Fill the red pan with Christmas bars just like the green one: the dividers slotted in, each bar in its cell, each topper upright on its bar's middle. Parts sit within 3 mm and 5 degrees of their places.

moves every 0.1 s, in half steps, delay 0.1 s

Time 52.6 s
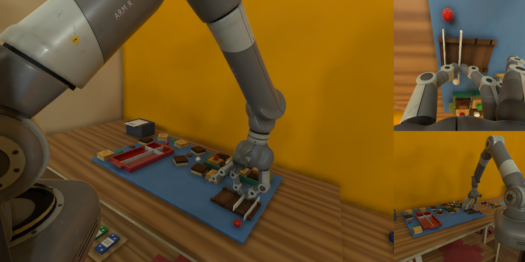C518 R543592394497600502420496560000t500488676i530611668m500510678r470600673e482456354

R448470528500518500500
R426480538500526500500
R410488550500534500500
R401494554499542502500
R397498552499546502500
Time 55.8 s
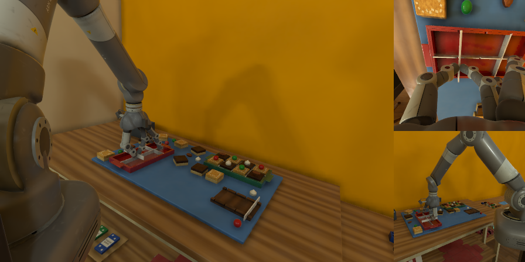C518 R444591448503600506558494581000t500488676i530611668m500510678r470600673e417457374

hold
hold
hold
hold
R501506498500498504500
R501510498502498508500
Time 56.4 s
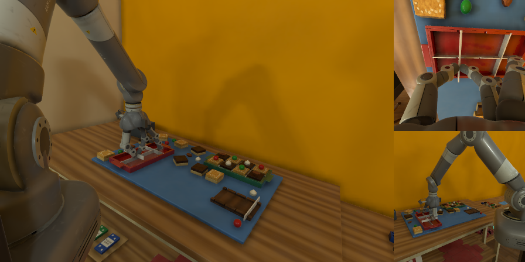C518 R444592448502600506558494581000t500488676i530611668m500510678r470600673e417457375

R503508499
R503504499
R499504502
R501504503
R500504500
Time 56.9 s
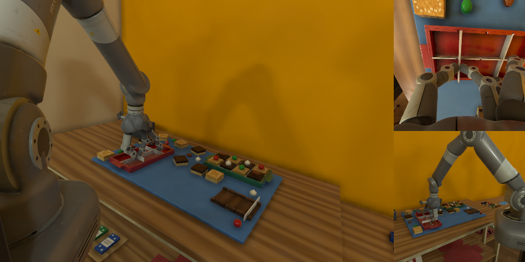C518 R445593448500600507558494581000t500488676i530611668m500510678r470600673e419457375

R499504497498500499500
R499504497
R499506497499500497500
R501506498499500497500
R500508500497500498500
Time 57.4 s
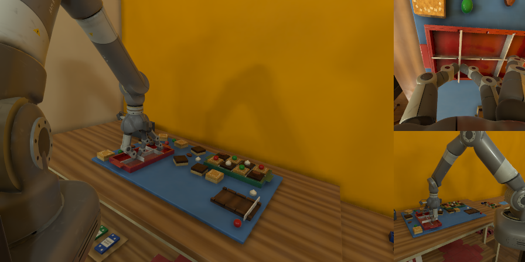C518 R444593448502600507558494581000t500488675i530611668m500510678r470600673e418457375

hold
R500508500
R500508500
R500508500
R500508500499500497500
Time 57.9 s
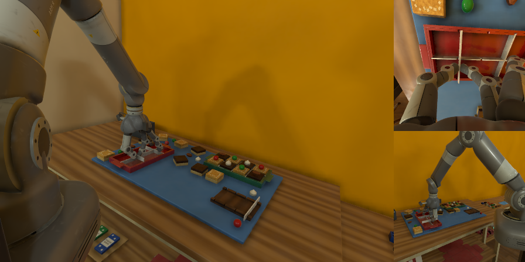C518 R444594448502600505558495581000t500488675i530611668m500509678r470600673e418458376

hold
R500506500500500500500
hold
hold
R500512500t500502499m500496498
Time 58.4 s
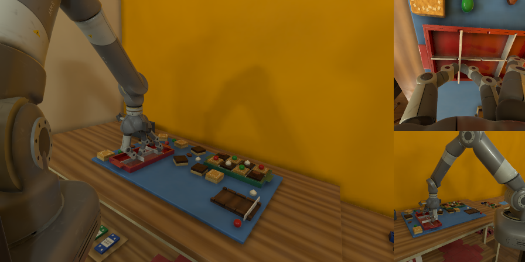C518 R444594448503600505558494581000t500488675i530611668m500509678r470600673e417458376

R500520500t500500499m500499500
R500518500t500498500m500501500
Rt500497500m500503500
R500502500t500496501m500504500
Rt500495501m500504500
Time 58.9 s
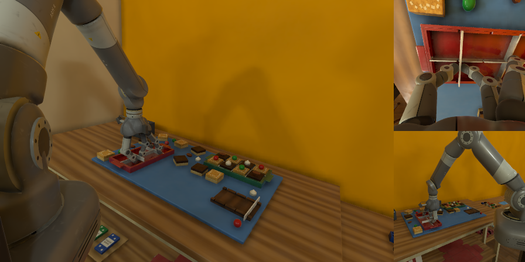C518 R444597448503600505558494581003t500487675i530611668m500513678r470600673e417460378

Rt500494501
Rt500494501
Rt500494501
Rt500494501
hold
R500500500i500514489m500499500r500524484
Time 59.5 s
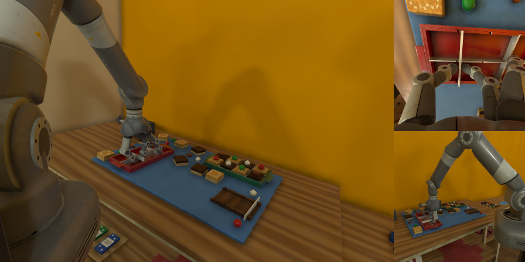C518 R444597448503600505558494581010t500482675i530611668m500515678r470600673e417460378

R501484498t500501500i500512490m500495498r500522486
R506468497500498500500t500504499i500505496m500492497r500510494
R530462483500490500500t500505499i500495504r500492505
R557468468500480500500t500501501i500504497m500504501r500505496
R580478456500472500500
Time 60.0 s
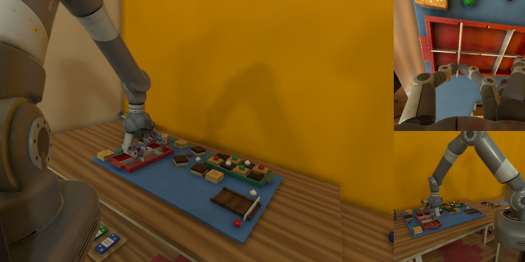C518 R451590444502600506551494586002t500484675i530619662m500509676r470615665e422454373

R593486449498466499500
R599494446497462501500
R602498445497460501500e564486483
R601500442500456500500e562490484
R599498446500454500500e564492481
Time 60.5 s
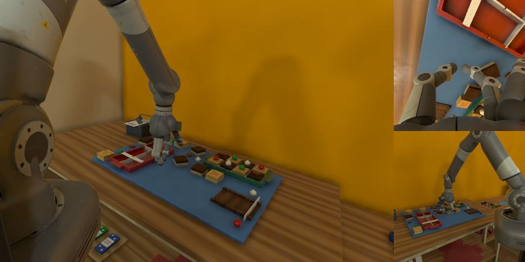C518 R478588429500600506515495599009t500483676i530623659m500515678r470624657e440449367

R600500444498452499500
R600500444498452499500
R598500445498452499500
R599500446498450499500
R599500446498452499500
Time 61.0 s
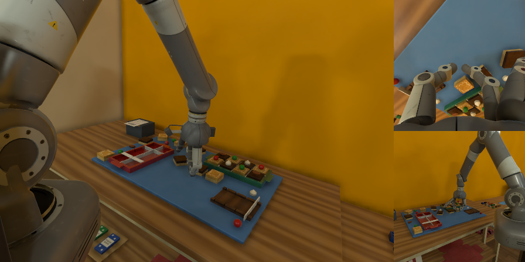C518 R506588413498600504468496595009t500483676i530623659m500515678r470624657e458449361

R600500444500454500500
R600500444500454500500
R600500444499456497500
R599502446499460497500
R594504447500466500500
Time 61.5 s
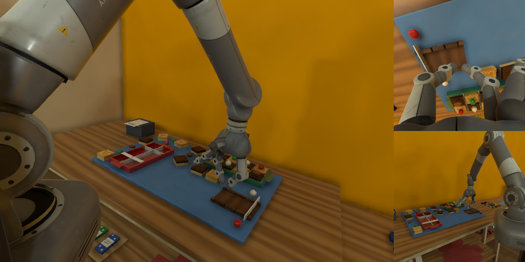C518 R534588397497600503432496573009t500483676i530623659m500515678r470624657e476452354

R584506453500472500500
R568510460501478498500
R544516474499486497500
R523520488499494497500
R508514498501498498500
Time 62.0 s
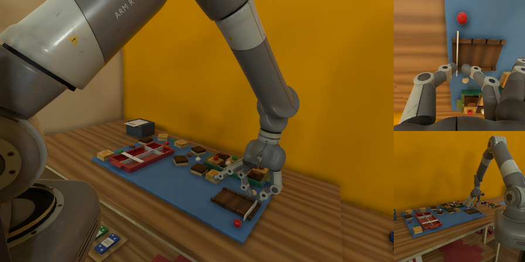C518 R550592388497600502419497559009t500483676i530623659m500515678r470624657e487458351

hold
R500500500500500500500
hold
hold
hold
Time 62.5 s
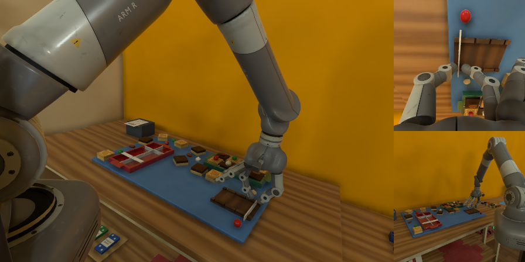C518 R551592388497600502419496559009t500483676i530623659m500515678r470624657e487458351

hold
R500508500
R498514499
R498516499
R500514500
R500514500
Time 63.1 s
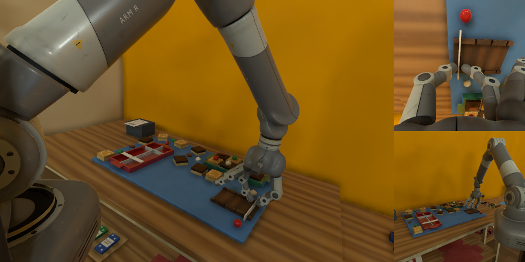C518 R550596388497600502419496559009t500483676i530623659m500515678r470624657e489460352

R500510500
R500506500
R500504500
hold
hold
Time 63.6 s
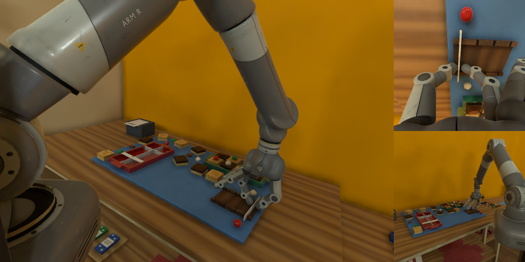C518 R550598388497600502419496559009t500483676i530623659m500515678r470624657e489461352

hold
Rt500505500m500496500
hold
Rt500505500m500496500
Rt500505500m500496500
Rt500501500m500496500
Rt500502499i500501499m500497499
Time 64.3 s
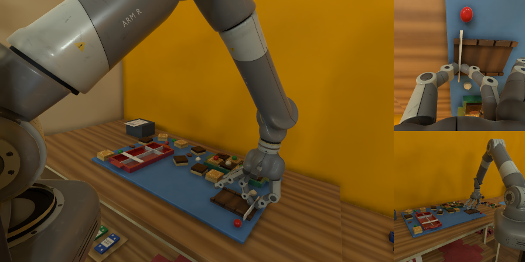C518 R550597388497600502419496559001t500487676i530623659m500511678r470624657e489461352

Rt500505497i500497502m500493496r500496504
Ri500494505m500494497r500492507
Rt500506498i500493505m500493498r500491507
Ri500496503m500493498r500492506
R500496500i500498502r500494505
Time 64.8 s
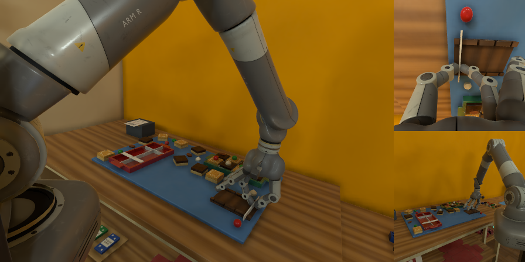C518 R550598388497600502419496559000t500488676i530612667m500510678r470616664e489461352

R500494500r500492505
R500492500
R500488500
R500488500i500499501r500495503
R500488500i500498501r500494503
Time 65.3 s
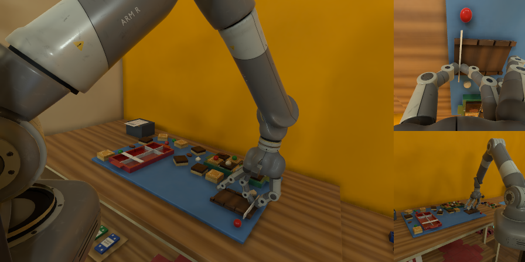C518 R550595388497600502419496559000t500488676i530612668m500510678r470607670e488459352

R500490500
R500492500
hold
R500496500
hold
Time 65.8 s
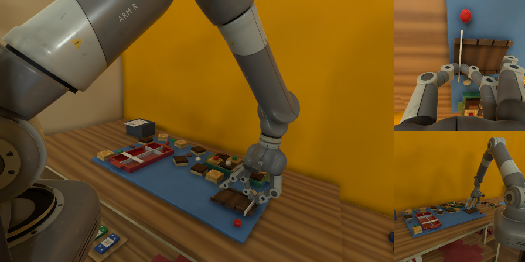C518 R551594388497600502419496559000t500488676i530604673m500510678r470601673e488459351

hold
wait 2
R498502499
R498506499
R500510500
R500510500
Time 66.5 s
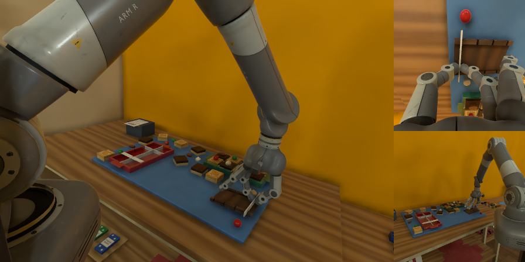C518 R550595388497600502419496559000t500488676i530604673m500510678r470601673e488459351

R500510500
R500510500
R500510500
R500508500
hold
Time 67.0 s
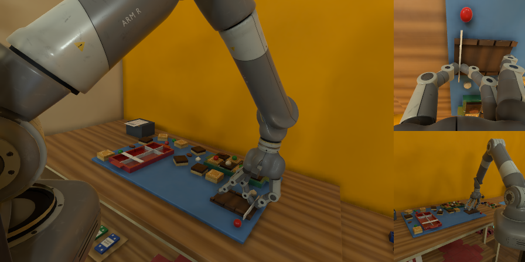C518 R550597388497600502419496559000t500488676i530604673m500510678r470601673e489461352

hold
R498500499497500496500e489498512
R497498501495500493500
R496494503495500493500
R499492502495500493500
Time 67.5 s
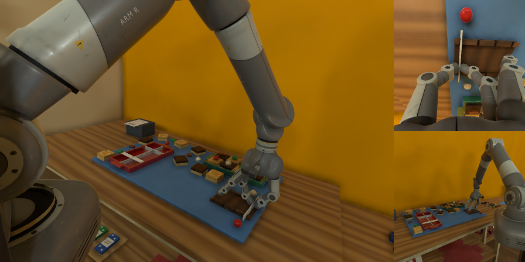C518 R550597388501600500419501559000t500488676i530604673m500510678r470601673e486460355

R500492500
R500490500
R500488500
R500488500501500503500
R500492500
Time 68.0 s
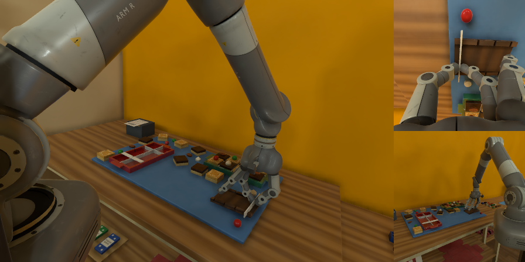C518 R550594388502600498419503559000t500488676i530604673m500510678r470601673e485458355

R500494500
hold
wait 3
R500498500
hold
hold
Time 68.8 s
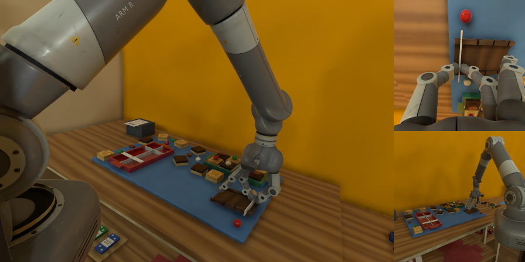C518 R550593388502600499419502559000t500488676i530604673m500510678r470601673e484458354

hold
R500502500
R500506500
R500508500
R498510499499500497500
R498512499
R500512500500500500500
